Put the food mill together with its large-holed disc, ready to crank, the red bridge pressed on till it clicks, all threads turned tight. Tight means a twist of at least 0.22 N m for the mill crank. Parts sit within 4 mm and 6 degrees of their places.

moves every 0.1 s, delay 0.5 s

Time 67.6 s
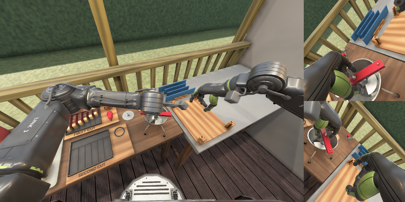C546 R554589325500600500442500581027t515522624i521594626m506533610r488570622l472572609e628561263 L504607330499600504494504400020t515477624i515429625m506456574r490459564l479461559e426563310

L499490499
hold
hold
hold
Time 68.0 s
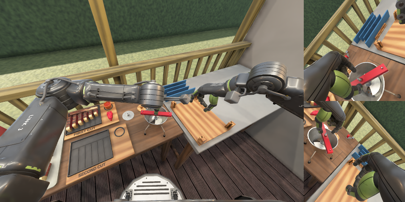C546 R554589325500600500442500581027t515522624i521594626m506533610r488570622l472572609e628561263 L504600330499600504494504400019t515477624i515429625m506457574r490459565l478461560e426557310

Lt500501501i500498501m500500501
Lt500508502i501490502m499499512r500501505l501501501
Lt500521502i502480502m498490532r499499525l502503513
Lt500529499i504473499m497462546r496474550l499491538
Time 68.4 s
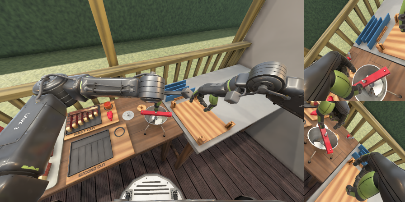C546 R554589325500600500442500581027t515522624i521594626m506533610r488570622l472572609e628561263 L504593330499600504494504400019t515477624i515429625m506457574r490460566l478461560e427555310

Lt501526497i504478497m498441536r497442548l493459546
Li504487497m500449516r499442527l491438528
Lm501476501r501466506l495448503
Lm501491499r501484498l500475494
Lm500497500r500491498l500490495
Li500499500l500496498
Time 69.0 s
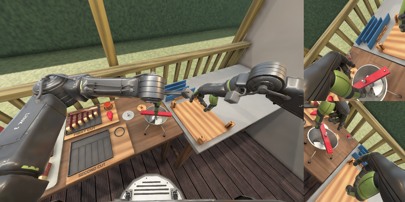C546 R554589325500600500442500581027t515522624i521594626m506533610r488570622l472572609e628561263 L504593330499600504494504400056t515497626i517408627m504445609r489457596l480464578e427555310

Ll500498499
L498498504500499500500t499483501i500512501m500512500r500512500l500510505
L495496513500497500500i500512501l500509505
L491497525500495500500t500486501i500512500m500511500r500511500l500509504
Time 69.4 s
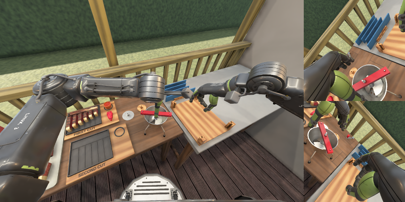C546 R554589325500600500442500581027t515522624i521594626m506533610r488570622l472572609e628561263 L504593330499600504494504400096t516512623i521395624m504397625r488401623l472402605e427555310

L488500536500493500500t500488500i500510500m500512500r500512500l500511502
L486506544500491500500t500486500i500511500m500512500r500512500l500513501e497502500
L485512547500490500500t500488500i500511500m500512500r500511500l500512500e500503500
L485517546500489499500t500491500i500511500m500512500r500512500l500504500e504506501
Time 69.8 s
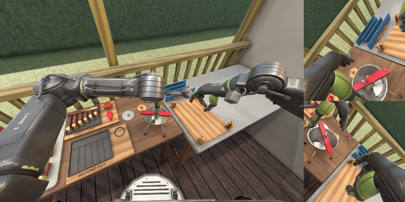C546 R554589325500600500442500581027t515522624i521594626m506533610r488570622l472572609e628561263 L504593331499600504495503400095t515508624i521399625m504397626r488397622l472399604e427555310

L486521545500489499500t500498500i500505500m500505500r500505500l500504500
L486524544500490499500t500498500i500505500m500506500r500505500
L486526543500490500500t500496499i500504499m500502499r500503500
L487528542500490500500t501483496i500511498m500506498
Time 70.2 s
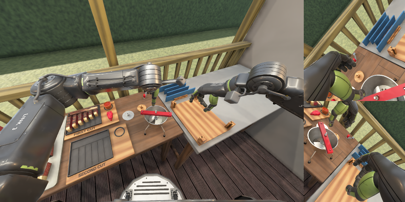C546 R554589325500600500442500581027t515522624i521594626m506533610r488570622l472572609e628561263 L499594346499600503505503400058t515488625i521415626m504414626r488414622l472417609e425555310

L488531541500490500500t501494499i500504499m500502499
L489532538500489499500t500505501i500497501m500500501e527513502
L490532534500490499500e528512500
L491529527501492500500e528512500
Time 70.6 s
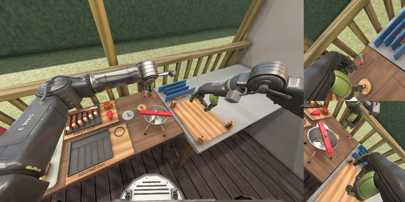C546 R554589325500600500442500581027t515522624i521594626m506533610r488570622l472572609e628560263 L493602365499600501520501402041t515481625i521425626m504424626r488424622l472424609e427559310

L494524516501494500500
L498514507501496500500
L499505502
hold
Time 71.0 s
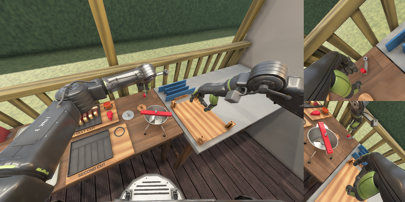C546 R554589325500600500442500581027t515522624i521594626m506533610r488570622l472572609e628560263 L487616383499600499535500406029t516473623i521430625m504428625r488427622l472424609e437565311

hold
hold
L499505499
L499511499
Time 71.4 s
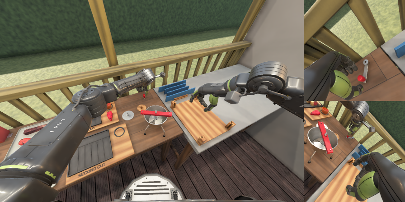C546 R554589324500600500442500581027t515522624i521594626m506533610r488570622l472572609e628560263 L485626391499600499543500410037t515479624i521427626m504427626r488427622l472424609e445569311

L499513499
L499511499500500499500
L499510499
L500507499
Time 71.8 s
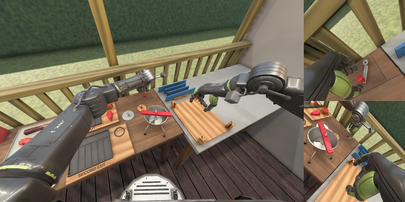C546 R554589324500600500442500581027t515522624i521594626m506533610r488570622l472572609e628560263 L485627392499600500544500410037t515479624i521427626m504427626r488427622l472424609e446569311

L500503499
hold
hold
hold
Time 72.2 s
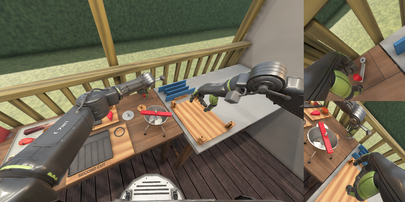C546 R554589324500600500442500581027t515522624i521594626m506533610r488570622l472572609e628560263 L484632392500600500544500410037t515479624i521427626m504427626r488427622l472424609e447572310

Lt499492501i501504501m499504501
Lt498492501
Lt499491500m500504501
Lt501489499i500504500m500504500
Lt502490499i500505500m500505500
Li500505500m500505500
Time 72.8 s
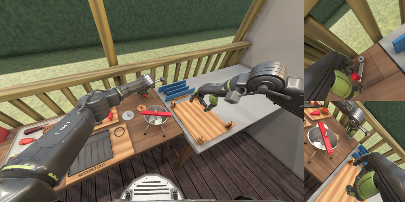C546 R554589324500600500442500581027t515522624i521594626m506533610r488570622l472572609e628560263 L485634392500600500544500410037t515479624i521427626m504427626r488427622l472424609e447573310

Lt500497500i500506499m500505499
Lt500496499i499506499m501506499
Lt500493498i499505499m501506498
Li499506499
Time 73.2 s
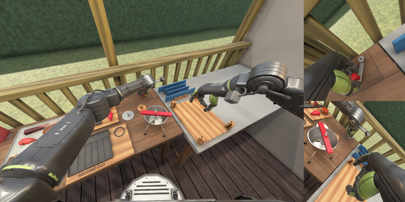C546 R554589324500600500442500581027t515522624i521594626m506533610r488570622l472572609e628560263 L485634392500600500544500410022t514469625i522431627m504432627r488427622l472424609e447573310

Li500507498
Lt499492498i500508498
L499498499t499491497
L499492499
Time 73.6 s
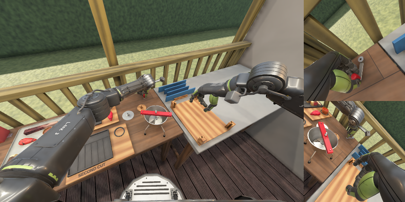C546 R554589324500600500442500581027t515522624i521594626m506533610r488570622l472572609e628560263 L485634392500600500544500410012t515464625i521438626m504436627r488427622l472424609e447573310

L499486499
L499481499
L499481499
L499487499
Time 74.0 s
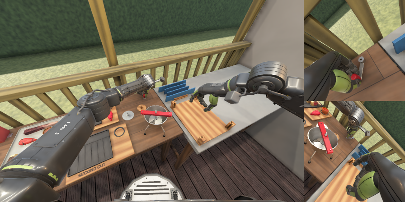C546 R554589324500600500442500581027t515522624i521594626m506533610r488570622l472572609e628560263 L485634392500600500544500410010t515464625i521440626m504437627r488427622l472424609e447573310

hold
hold
hold
L499495495500504500500
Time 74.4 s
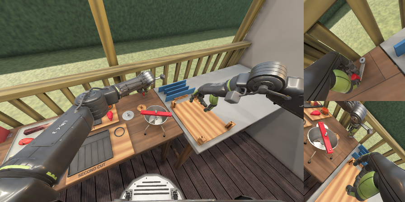C546 R554589324500600500442500581027t515522624i521594626m506533610r488570622l472572609e628560263 L484628392500600500544500410010t514464625i522441626m504437627r488427622l472424609e446571310

L500490490500508500500
L500485485500513500500e472492499
L500482481500517499500e468492499
L500481479500518499500e467492497
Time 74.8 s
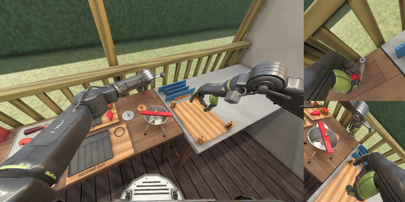C546 R554589324500600500442500581027t515522624i521594626m506533610r488570622l472572609e628560263 L485627392500600500544500410010t514464625i522441626m504437627r488427622l472424609e445570311

L501480478500518499500e470492496
L501480478500519499500e472492495
L500479479500519499500
L500480479500519499500
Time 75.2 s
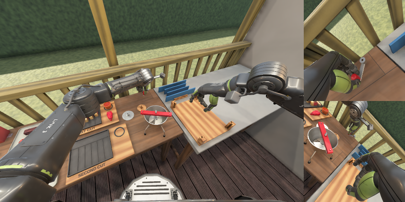C546 R554589324500600500442500581027t515522624i521594626m506533610r488570622l472572609e628561263 L485623387500600500530500405010t514464625i522441626m504437627r488427622l472424609e438569311

L501481478500519499500
L501481478499518499500
L501481478499518500500
L501480478500519500500
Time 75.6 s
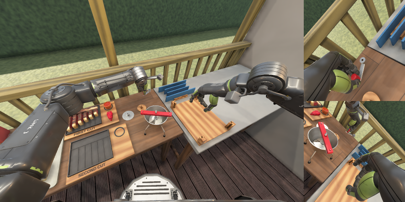C546 R554589324500600500442500581027t515522624i521594626m506533610r488570622l472572609e628561263 L486615378501600500503500400010t514464625i522441626m504437627r488427622l472424609e425565309

L500481478500519499500
L500482478499518499500
L501483477499518499500e487491494
L501484476500519499500
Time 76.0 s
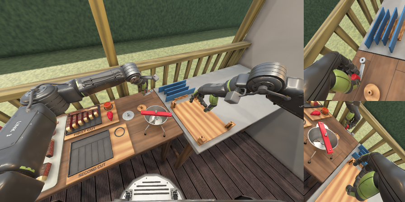C546 R554589325500600500442500581027t515522624i521594626m506533610r488570622l472572609e628561263 L487607369502600499476500403010t514464625i522441626m504437627r488427622l472424609e415563306

L500485476500519499500
L501486475500519499500
L501487474500518499500
L501490473499518499500
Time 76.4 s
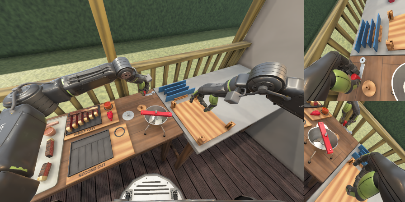C546 R554589325500600500442500581027t515522624i521594626m506533610r488570622l472572609e628561263 L488599360502600499450500414010t514464625i522441626m504437627r488427622l472424609e408560303

L501493473499518499500
L501496476500516500500
L500498481500513500500
L500500485499510499500
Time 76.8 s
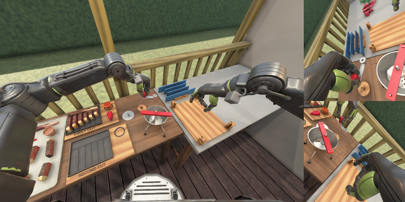C546 R554589325500600500442500581027t515522624i521594626m506533610r488570622l472572609e628561263 L488593350503600499428501431010t514464625i522441626m504437627r488427622l472424609e403558300

L500501487499508499500
L500501489500507500500
L500502490500506500500
L500501494
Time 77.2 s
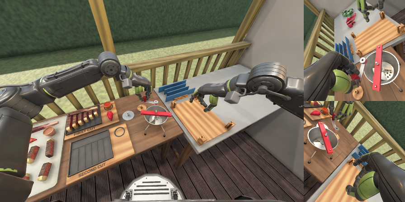C546 R554589325500600500442500581027t515522624i521594626m506533610r488570622l472572609e628561263 L489591339503600498413501451010t514464625i522441626m504437627r488427622l472424609e400559298

hold
hold
L499502500500500499500
L499505500
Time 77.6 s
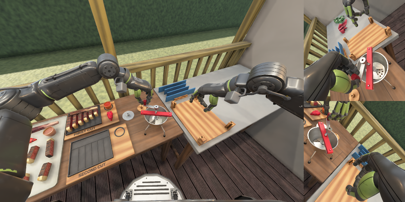C546 R554589325500600500442500581027t515522624i521594626m506533610r488570622l472572609e628561263 L490592334503600497408502462010t514464625i522441626m504437627r488427622l472424609e399560298

L499506500
L499506500
L499506499
L499505499
hold
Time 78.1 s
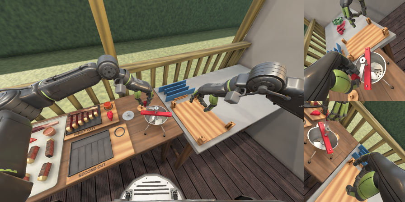C546 R554589325500600500442500581027t515522624i521594626m506533610r488570622l472572609e628561263 L490593333504600497407502463010t514464625i522441626m504437627r488427622l472424609e398561297

L499500499
hold
L500499499
R499498500t500492500i500485499m498515508r500510500l500509500 Lt501498500i500501500m500503499
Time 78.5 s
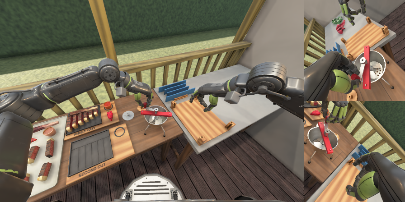C546 R554589325500600500442500581027t515522624i521594626m506533610r488570622l472572609e628561263 L490596334504600496407502463010t514464625i522441626m504437627r488427622l472424609e398563297

R496491503501498501500t500480500i500496499m497550515r500522500l501518500 Lt500499500m500501500
R493482507502497502500t500470500i500512499m498565513r500526501l499524496 Lt500501500i500499500m500499500r500499500l500499500
R487471513504496503500t500474499m500548506r500522500l500519494 Lt500502500i500497500m500497500r500496500l500496500
R480464517504494504500m501526500r500513499 L499499499t500504500i500495500m500495500r500494500l500494500
R473461519504493505500i500506499m501511499r500509499l500507496 Lt501517499i500484499m500485499r500485500l501488500
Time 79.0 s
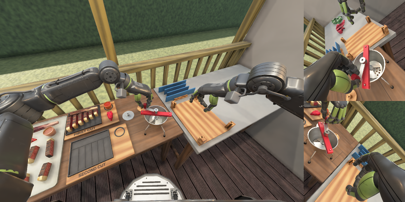C546 R554589325500600500442500581027t515522624i521594626m506533610r488570622l472572609e628561263 L490597334504600497407502463010t514464625i522441626m504437627r488427622l472424609e398563297

R467464518505493506500m500506499l500505497 L499498499t501526499i499476499m500481499r500478500l501482496
R460470516505493506500 L499495499t501533499i499468499m500475500r500477500l500483494
R454478513505494505500 L499491499t501530499i500473499m500472499l499487494
R450489508505494505500 L499485499t500520498i500484499m500479499r500491499e500490501
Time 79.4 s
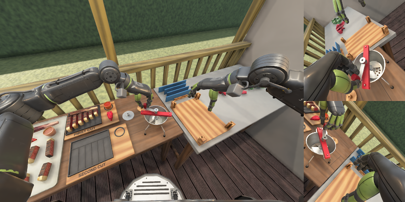C546 R552584327498600502439498579082t515497625i521597626m503589627r487594623l472594607e626560268 L490597334504600497407502463013t514466625i522440626m504436627r488426622l472424609e398563297

R449499503506493506500 L499481498i500492498
R449509499506493506500 L501486494501497501500
R450516496505493506500 L503493489502494501500t500501500
R452522493505493506500 L504496482503490502500
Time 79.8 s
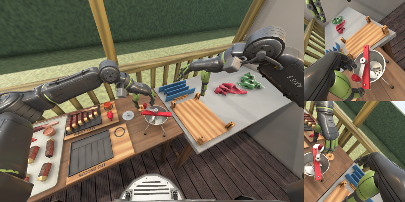C546 R537568336489599508431486571096t515488623i521604625m504606625r487606622l473601604e618559283 L490596334504600497407502463064t515492625i521413626m504414626r488402622l473405607e398563297

R455526491505493505500 L505495477504486503500
R458530490505493505500 L506495473504484504500
R462531490505493506500 L507495472504483504500
R471528491504495505500 L507497472504483504500
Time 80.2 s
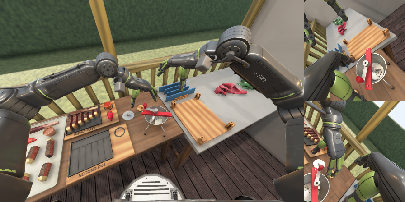C546 R515567339480597514426476563096t515488623i521604625m504606625r487607622l473602604e607561294 L490590333504600497408502462096t515512623i521398625m504394625r488393621l471396603e398559297

R477526492503496504500t505505502 L510498472505484503500i501490497e521484512
R481528495502497503500t506508504 L516498470507487503500i501489496m503497499e530483517
R501498499500500500500t507509504e491516499 L500498500500501500500i501488496m503497499r500501500e500501500
R502495502499501499500t507511505e499496502 L500495505500507500500i501488496e495500497
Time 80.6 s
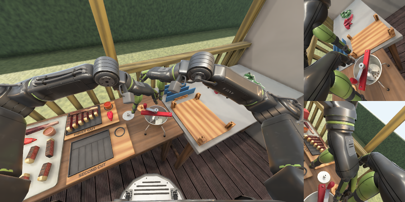C546 R495578336471594518422466553096t515488623i521604625m504607625r487607622l473602604e597570300 L492589324499600503416501445096t515512623i521399626m504393625r488393621l471396602e399555297

Rt507511504 Li501489496m505498499
Rt510509503 L503498498i501490496m503499499
R500499499500502500500t511510504
Rt512510504 Li500490496m504500500
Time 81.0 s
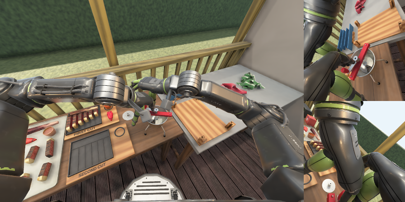C546 R488584332464591520421458545096t511482620i521604625m504607625r487607622l473602604e595577300 L490592316493600502435497424096t515512623i520401626m500397626r487393621l471396602e403552300

R500500502t512510504 L503498493503502501500
R502500505t512510504 L500499486504500502500m504500500
R501502506t510511504 L502504481505497503500
R499504506 L507510480506494504500i501491496m505502501
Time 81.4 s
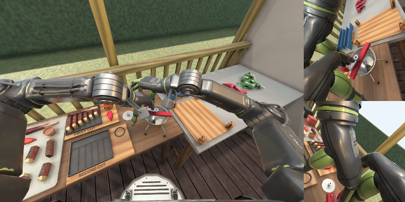C546 R488584333464591520420459544096t510485621i521604625m504607625r487607622l473602603e595576300 L489593316494600500436496423096t515512623i522396625m502394625r487394621l472396602e400552298

R496506505t501512504 L513515482507492504500m506504502
R494506505t495516505 L517519485508492505500m507505502
R493506503t492520506 L519520486507494505500i500495498m508507503
R492505501500500502500t491525508 L518518487506497505500m511507503
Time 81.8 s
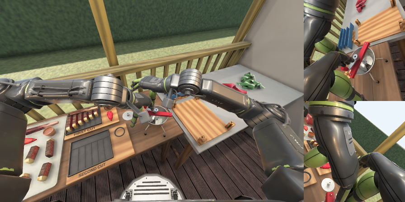C546 R489584333465591520420459545096t519486622i521604625m504607625r487607622l473602603e595576300 L489593314493600502437497422096t515512623i521395624m503392624r487394621l472396602e401552299

R491504499t495530509 L517516488505499506500i499498499m512508503e541502513
R492507496500501500500t499517505 L513513493505498507500i499505502m508503500e538495510
R497505497t498494499 L507509497504498504500i500506503m499498499e523495505
R499502498t498487497 L502504498502499502500i500505502
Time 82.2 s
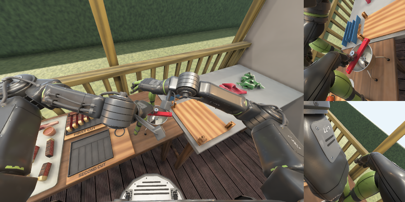C546 R488587334465591520421459545096t527478619i521604625m504607625r487607622l473603603e595578300 L491597311488599507451501413096t515512623i522392623m498390624r487394622l472396602e412552305

Rt499488497 Lm496497499
hold
L499499500
hold
